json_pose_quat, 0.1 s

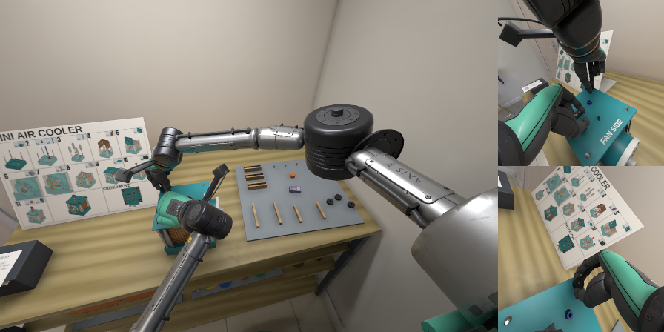R 536 140 166, -1 0 -100, 81 59 -1, 17, tips 10 27 124, 24 57 126, 7 60 126, -10 43 56, -22 42 51. L 448 78 166, 50 -3 -87, -44 -87 -23, 4, tips 17 -34 123, 16 -62 125, 6 -43 74, -10 -40 66, -22 -39 59. Base. Head -14 41. Camera 87 -19 616, 72 -18 -67, -23 -97 0
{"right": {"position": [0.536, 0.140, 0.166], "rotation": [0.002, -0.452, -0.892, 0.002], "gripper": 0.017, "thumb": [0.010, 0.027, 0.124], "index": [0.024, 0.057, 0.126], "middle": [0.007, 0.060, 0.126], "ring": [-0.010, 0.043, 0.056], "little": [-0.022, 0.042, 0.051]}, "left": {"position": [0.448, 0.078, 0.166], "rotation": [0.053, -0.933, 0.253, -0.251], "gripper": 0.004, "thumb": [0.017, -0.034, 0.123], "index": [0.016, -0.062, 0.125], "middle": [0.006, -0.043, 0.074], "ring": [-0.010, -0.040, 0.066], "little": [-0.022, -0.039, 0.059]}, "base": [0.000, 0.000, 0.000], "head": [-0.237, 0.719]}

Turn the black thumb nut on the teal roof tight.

{"right": {"position": [0.539, 0.138, 0.163], "rotation": [0.001, -0.495, -0.869, 0.006], "gripper": 0.002, "thumb": [0.021, 0.056, 0.113], "index": [0.021, 0.044, 0.120], "middle": [0.005, 0.044, 0.117], "ring": [-0.010, 0.042, 0.056], "little": [-0.021, 0.041, 0.052]}, "left": {"position": [0.450, 0.080, 0.148], "rotation": [0.058, -0.935, 0.255, -0.239], "gripper": 0.028, "thumb": [0.002, -0.010, 0.125], "index": [0.015, -0.062, 0.125], "middle": [0.006, -0.044, 0.074], "little": [-0.021, -0.039, 0.059]}, "head": [-0.235, 0.719]}
